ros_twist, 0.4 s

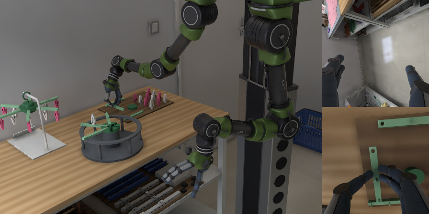R 339 -748 56, 1 0 -100, -95 -32 -1, 10, tips 0 -13 145, 12 14 146, -12 14 146. L 431 220 124, 71 1 -71, -71 0 -71, 126, tips 0 75 145, 12 -74 147, -12 -74 147. Base. Camera 967 1251 955, -38 -83 -41, -90 44 -5

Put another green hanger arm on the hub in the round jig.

right_twist: {linear: {x: 0.046, y: 0.216, z: 0.113}, angular: {x: 0.07, y: -0.07, z: 0.27}}
right_gripper: {position: 0.000}
right_thumb: {thumb_x: 0.000, thumb_y: 0.000, thumb_z: 0.000}
right_index: {index_x: 0.000, index_y: 0.000, index_z: 0.000}
right_middle: {middle_x: 0.000, middle_y: 0.000, middle_z: 0.000}
left_twist: {linear: {x: 0.000, y: 0.000, z: 0.000}, angular: {x: 0.00, y: 0.00, z: 0.00}}
left_gripper: {position: 0.126}
left_thumb: {thumb_x: 0.000, thumb_y: 0.000, thumb_z: 0.000}
left_index: {index_x: 0.000, index_y: 0.000, index_z: 0.000}
left_middle: {middle_x: 0.000, middle_y: 0.000, middle_z: 0.000}
cmd_vel: {linear: {x: 0.000, y: 0.000}, angular: {z: 0.000}}
